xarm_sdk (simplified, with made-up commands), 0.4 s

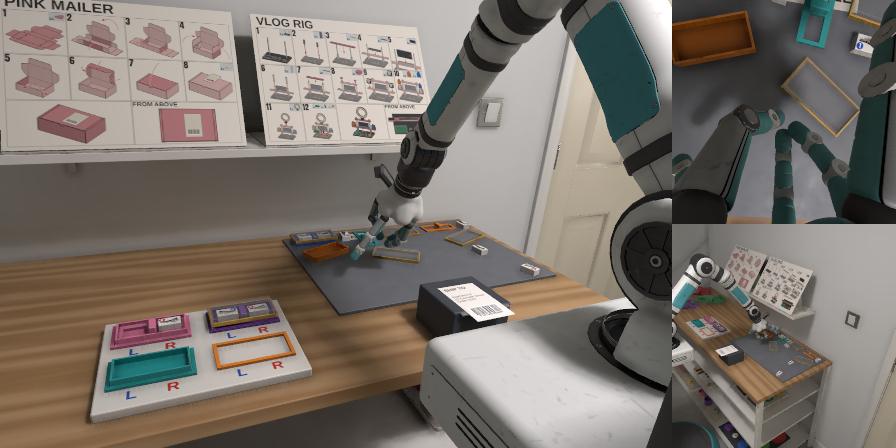R 688 -30 80, 45 0 -89, -64 -70 -32, 8, tips 0 -12 147, 110 -35 132, 7 10 147, -8 10 147, -109 -35 132. Base. Camera -149 446 453, 87 -36 -34, -37 -93 4
arm.set_servo_cartesian([688.2, -29.7, 80.0, -160.1, -18.3, -48.8])
arm.set_gripper_position(45)
arm.move_thumb(0.0, -12.2, 146.8)
arm.move_index(109.7, -35.2, 132.2)
arm.move_middle(7.2, 9.7, 146.8)
arm.move_ring(-7.8, 9.6, 146.8)
arm.move_little(-109.4, -35.4, 132.4)
base.move(0.0, 0.0, 0.0)

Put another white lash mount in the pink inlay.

arm.set_servo_cartesian([723.5, -114.7, 77.3, -147.1, -6.5, -80.1])
arm.set_gripper_position(40)
arm.move_thumb(0.0, -12.2, 146.9)
arm.move_index(111.8, -36.3, 130.1)
arm.move_middle(6.8, 9.0, 146.1)
arm.move_ring(-7.3, 9.0, 146.3)
arm.move_little(-111.8, -36.3, 129.9)
base.move(-0.1, 0.1, 0.0)
